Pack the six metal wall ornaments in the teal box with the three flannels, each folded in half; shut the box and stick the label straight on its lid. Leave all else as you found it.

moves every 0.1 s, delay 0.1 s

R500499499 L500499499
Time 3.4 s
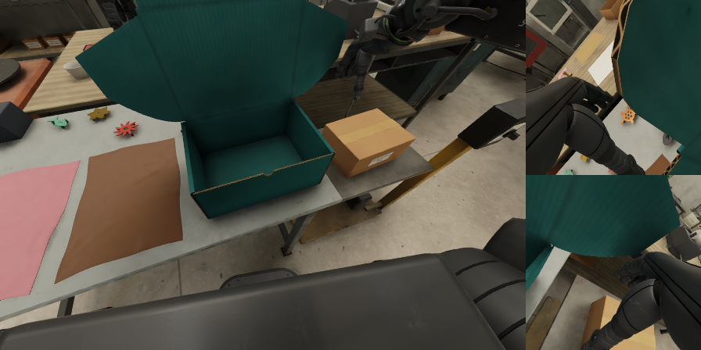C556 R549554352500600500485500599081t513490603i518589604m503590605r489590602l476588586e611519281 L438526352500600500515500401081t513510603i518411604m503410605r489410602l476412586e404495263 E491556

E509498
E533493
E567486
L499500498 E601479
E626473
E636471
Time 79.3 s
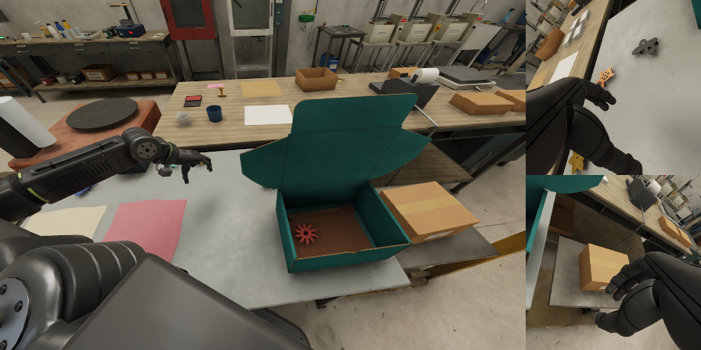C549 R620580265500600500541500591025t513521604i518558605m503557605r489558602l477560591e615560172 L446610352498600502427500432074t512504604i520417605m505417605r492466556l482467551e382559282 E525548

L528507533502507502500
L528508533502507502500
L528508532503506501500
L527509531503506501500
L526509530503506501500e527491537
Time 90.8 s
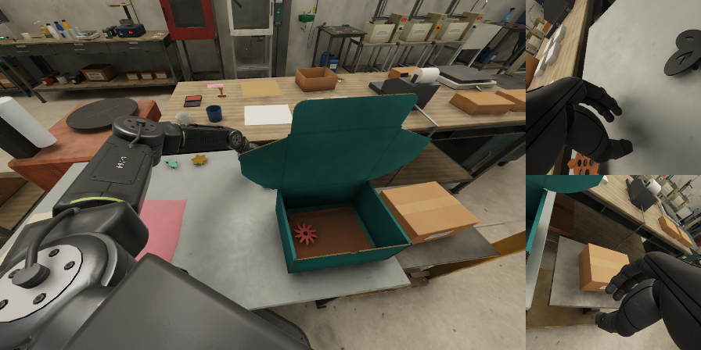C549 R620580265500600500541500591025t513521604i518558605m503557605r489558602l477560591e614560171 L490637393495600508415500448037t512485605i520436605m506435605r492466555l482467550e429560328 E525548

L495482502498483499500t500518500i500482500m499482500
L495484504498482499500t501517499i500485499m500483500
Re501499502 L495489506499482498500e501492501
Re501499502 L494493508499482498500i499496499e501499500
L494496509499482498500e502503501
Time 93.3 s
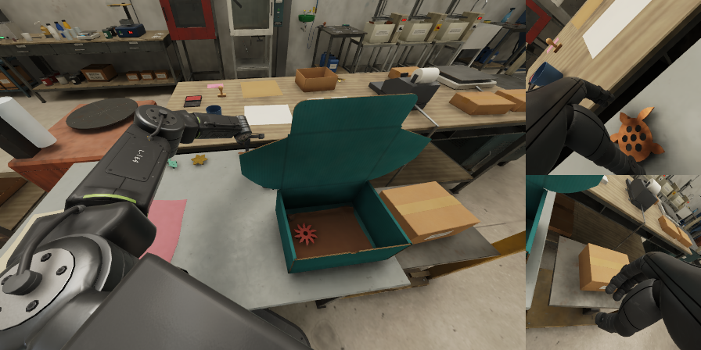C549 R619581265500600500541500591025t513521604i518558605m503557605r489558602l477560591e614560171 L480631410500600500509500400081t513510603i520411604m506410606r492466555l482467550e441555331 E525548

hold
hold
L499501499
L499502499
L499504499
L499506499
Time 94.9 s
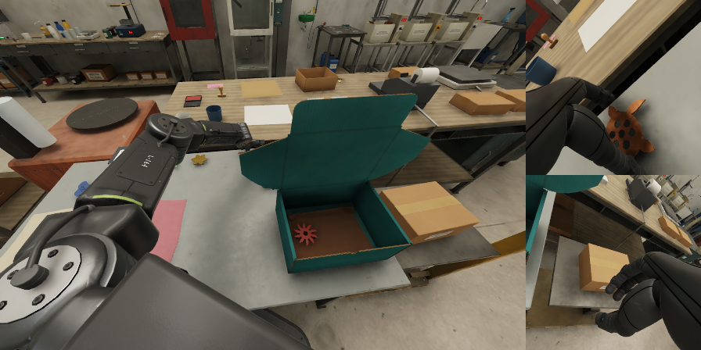C549 R619581265500600500541500591025t513521604i518558605m503557605r489558602l477560591e614560171 L480639411500600500509500400081t513510603i520411604m506410606r492466555l482467550e444560331 E525548

hold
hold
Lt499493501i500503501m500503500
Lt499491501i500508501m500509500
Li500512501m500512500
Lt500494501i500510500m500511500
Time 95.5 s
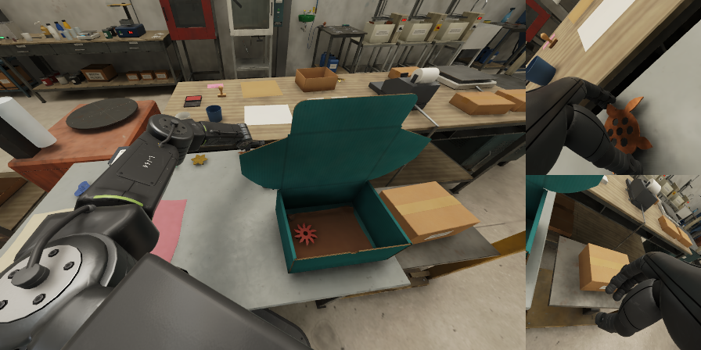C549 R619581265500600500541500591025t513521604i518558605m503557605r489558602l477560591e614560171 L480639411500600500509500400075t513504604i520417606m506416606r492466555l482467550e444561331 E525548

Li500498500m500498500
Lt501489502i499498501m500498500r500500498l501499498
Lt501487502i499500501
Lt500491501i499505501m500503500r500500497
Li499507501m500505500l500500498
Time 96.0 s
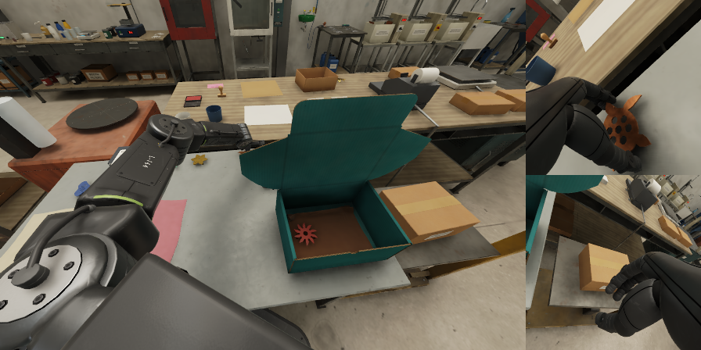C549 R619581265500600500541500591025t513521604i518558605m503557605r489558602l477560591e614560171 L480639411500600500509500400072t513500605i520416605m505415605r492466554l482467548e444561331 E525548

Lr500500498
Li499505501r500500498l500500498
hold
Lm501503500r500500498l500500498
hold
Lr500500498l500499498
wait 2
Lr500499499l500499499
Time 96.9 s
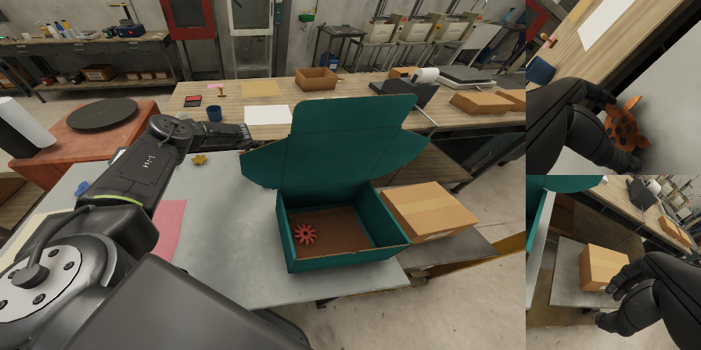C549 R619581265500600500541500591025t513521604i518558605m503557605r489558602l477560591e614560171 L480639411500600500509500400072t513501605i520417606m505417605r492467549l482465544e444561331 E525548

L500497498
L500495498
L499493497
L498491495r499499499
L498490492
L497489489
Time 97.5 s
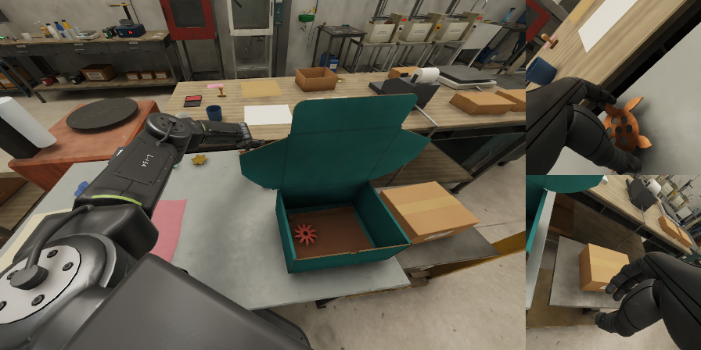C549 R619581265500600500541500591025t513521604i518558605m503557605r489558602l477560591e614560171 L480638410500600500509500400072t513501605i520417606m505417605r492465548l482465543e443560331 E525548

L496490486
L495490483
L494490482e483486497
L494490481
L494490481
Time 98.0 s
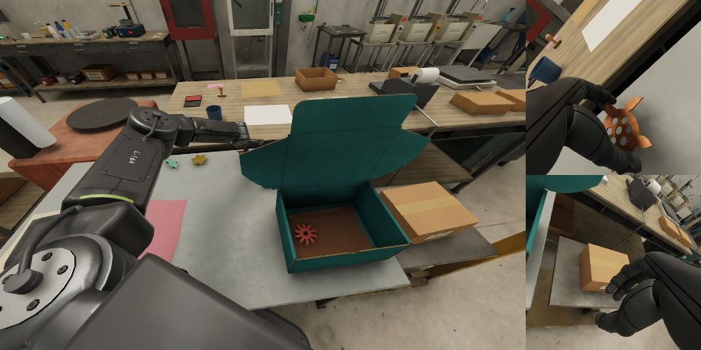C549 R620581265500600500541500591025t513521604i518558605m503557605r489558602l477560591e614560171 L479634405500600501509501400072t513501605i520417606m505417605r491465547l482465543e435554330 E525548

L495492481
L495492484
L496494487e487502496
L496495491
hold
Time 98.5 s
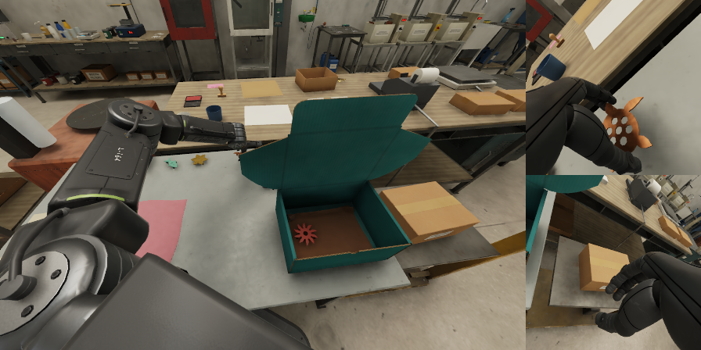C549 R620581265500600500541500591025t513521604i518558605m503557605r489558602l477560591e614560171 L477631399500600501509501400072t513501605i520417606m505417605r491465547l482465543e430552329 E525548

hold
hold
hold
L498498496
L495497493
L489494487500501500500
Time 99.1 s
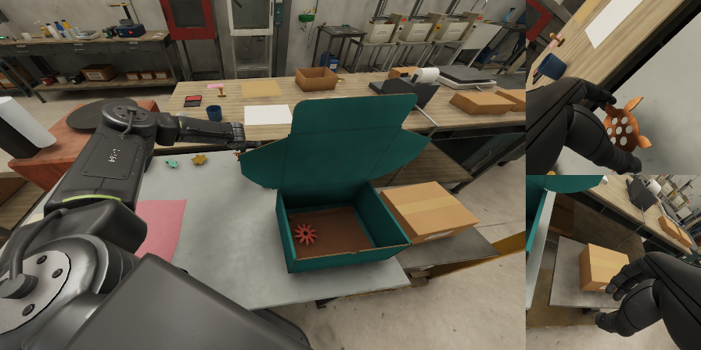C549 R620580265500600500541500591025t513521604i518558605m503557605r489558602l477560591e614560171 L477630398500600500509500400072t513501605i520417606m505417605r491465547l482465543e428552328 E525548

L484491481500502500500
L479488475500503500500
L476486471500503500500t499493501r500499500
L473485468500503500500
L472485467499503500500
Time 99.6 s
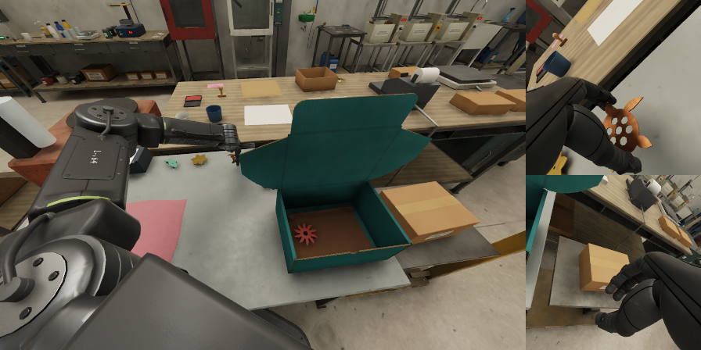C549 R620580265500600500541500591025t513521604i518558605m503557605r489558602l477560591e614560171 L471627391500600501507501400072t512501605i520417606m505417605r491465547l482465543e419551324 E525548

L472485467499504500500
L473484467499504500500
L473484467500504500500
L473484466500504500500
L474484466500504500500
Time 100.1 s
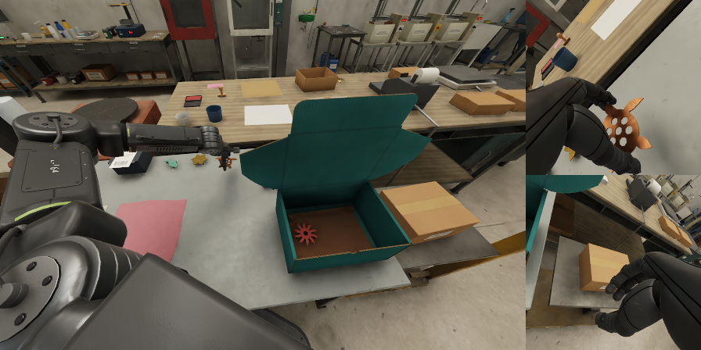C549 R620580265500600500541500591025t513521604i518558605m503557605r489558602l477560591e614560172 L460621377500600501501501400072t512502605i520417606m505417605r491464547l482465543e400550311 E525548

L476483465499505500500t501492501i498505501m501503501
L479482464499506500500
L481482463499506500500
L483481463500507500500
L484481462500507500500
